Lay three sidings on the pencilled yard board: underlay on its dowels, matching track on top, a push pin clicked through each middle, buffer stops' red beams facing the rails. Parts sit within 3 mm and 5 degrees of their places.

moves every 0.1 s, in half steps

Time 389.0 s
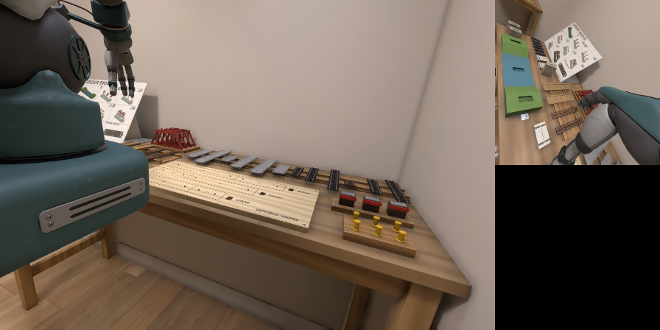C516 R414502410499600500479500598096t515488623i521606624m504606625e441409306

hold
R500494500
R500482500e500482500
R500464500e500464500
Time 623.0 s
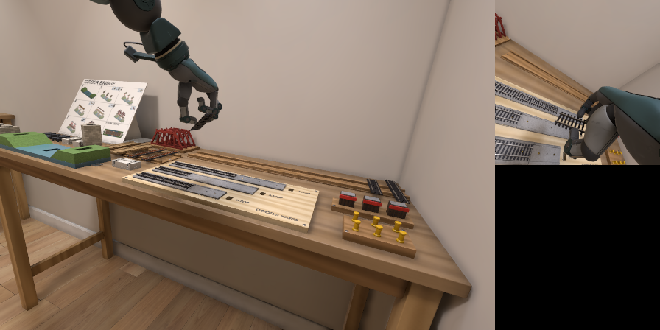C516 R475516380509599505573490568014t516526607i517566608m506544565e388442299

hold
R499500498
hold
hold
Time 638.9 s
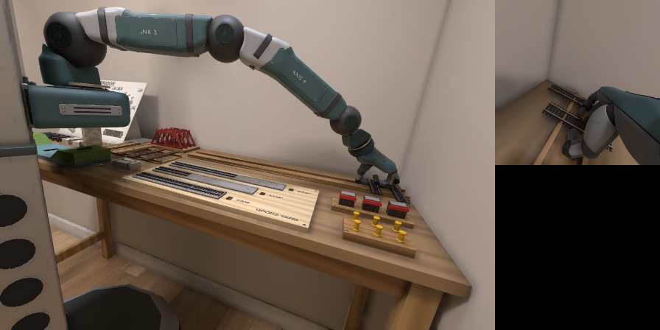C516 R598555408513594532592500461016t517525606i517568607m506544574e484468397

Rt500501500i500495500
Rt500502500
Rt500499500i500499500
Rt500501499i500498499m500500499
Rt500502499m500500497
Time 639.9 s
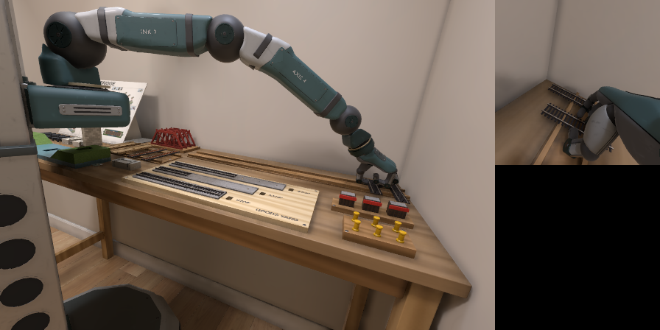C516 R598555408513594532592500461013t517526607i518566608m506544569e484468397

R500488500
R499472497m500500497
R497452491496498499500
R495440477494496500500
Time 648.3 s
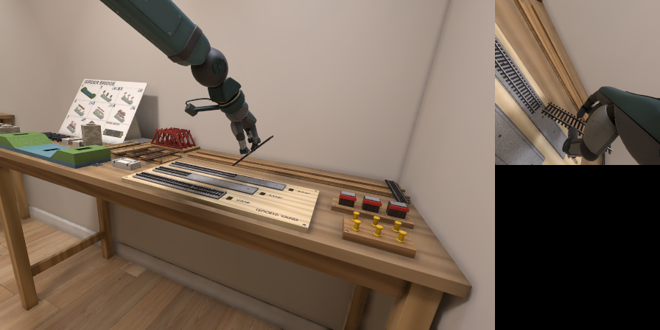C516 R506536397537592487539497592014t518526607i517565608m506545565e418452323

R516544501
R516542497500498496500
R518542495500500496500
R518542493
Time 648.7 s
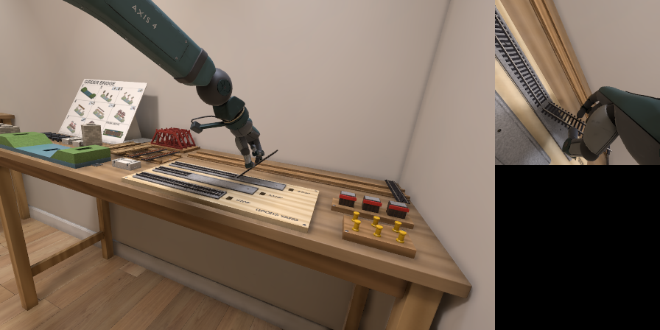C516 R510545397540591487537497593014t518526607i517565608m506545565e420460324

R516540493500500498500
R512532493
R506526496500500498500
R504518498
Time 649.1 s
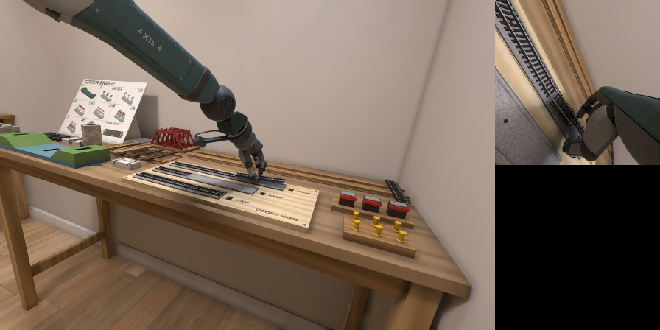C516 R513552396541590487538497593014t518526607i517565608m506545565e421467324

R502510500
hold
R500498500
R500496500
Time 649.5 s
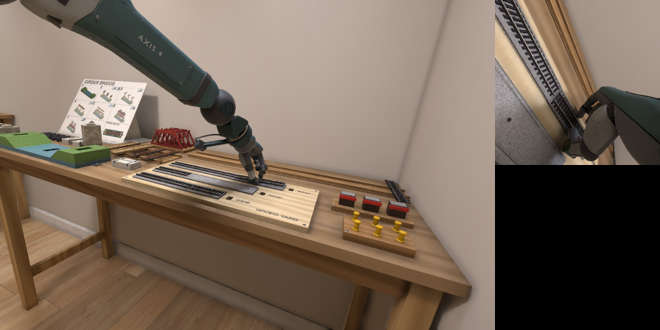C516 R513553396541590487537496593014t518526607i517565608m506545565e422468324

hold
hold
hold
Rt499503498i501496498
hold
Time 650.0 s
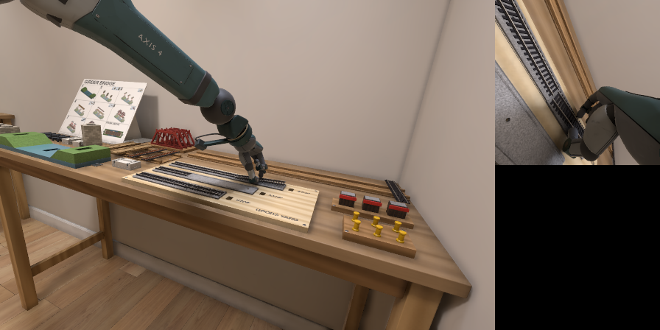C516 R513553396541590487537496593014t517526607i517565608m506545565e422468324

hold
R500500500500500502500
R500500500500502504500
R500500500502504504500
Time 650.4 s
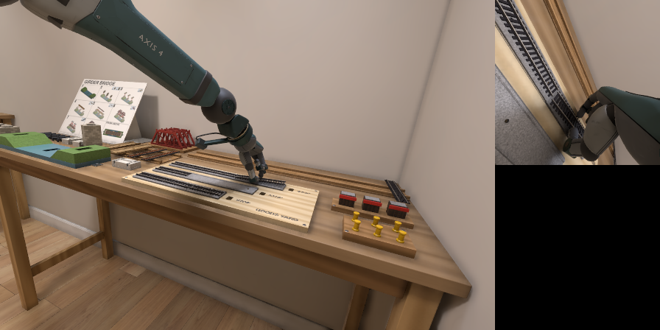C516 R513553396539591487539497592013t517527607i518565608m506545565e422469324

hold
R500498500502502502500
R500498500500504504500
R500500500500504504500
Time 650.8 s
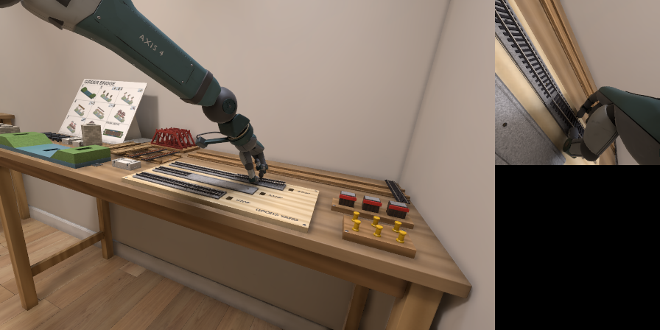C516 R513553396537592487541497591013t517527607i518565608m506545565e422469324

R500500500502504504500
hold
R500498500502504504500
hold
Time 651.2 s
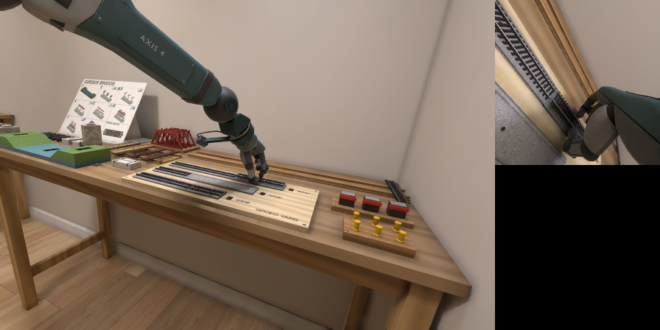C516 R513553396534593487543496590013t517527607i518565608m506545565e422470324

R500500500500504504500
hold
R500500500500502502500
hold
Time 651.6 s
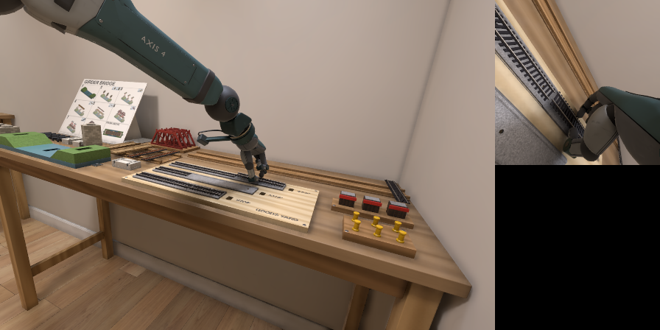C516 R513553396533594487545497589013t517527607i518565608m506545565e422471324

hold
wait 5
R498500500500500498500
R498500500500498498500
R498498500500498496500
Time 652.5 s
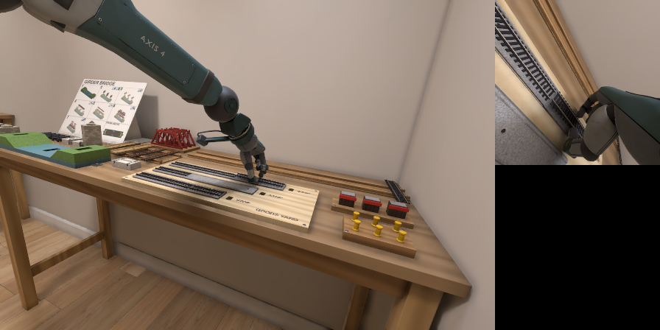C516 R513553396534593487544497590013t517527607i518565608m506545565e422470324

R498498500500496496500
hold
R498500500498498498500
R500500500498496498500
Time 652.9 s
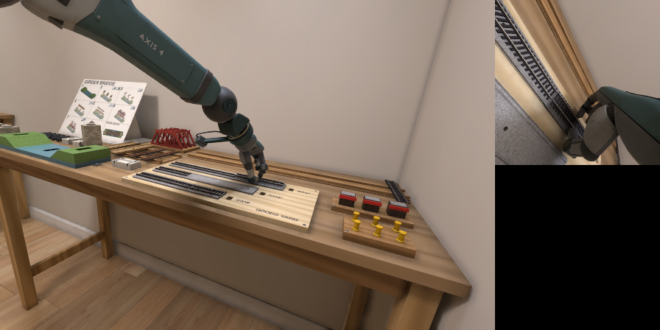C516 R512553396536592487542497591013t517527607i518565608m506545565e422469324

hold
R498500500500498498500
R498500500500498498500
R500502500500498498500
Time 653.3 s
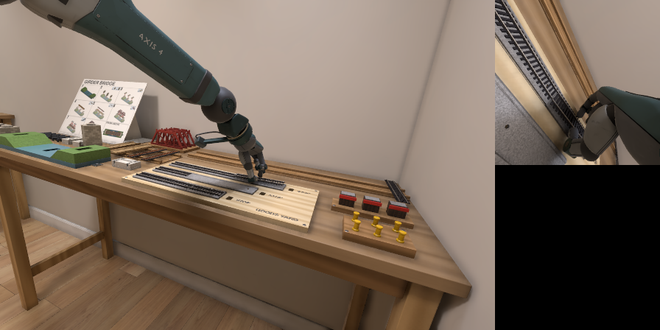C516 R512552396537592487540496591013t517527607i518565608m506545565e422468324

R500504500
hold
Rt500501499i500497498
Ri500499500
